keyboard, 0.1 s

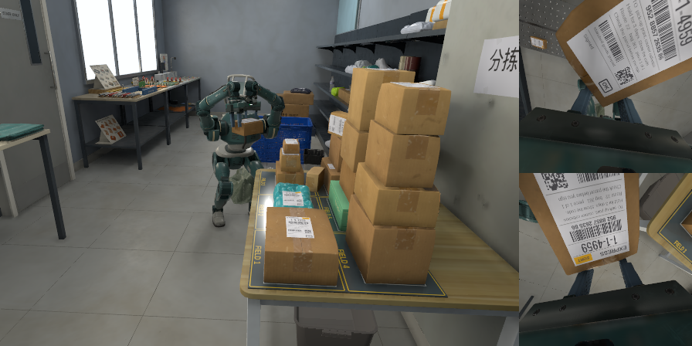R -120 387 1869, 9 98 -15, 69 -17 -71, 47. L -41 394 2008, 0 100 4, -100 0 -1, 44. Base. Camera 1307, 1 34 94, 100 -3 0

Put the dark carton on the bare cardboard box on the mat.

R> x2 L> x6 B 2 -9 0.7
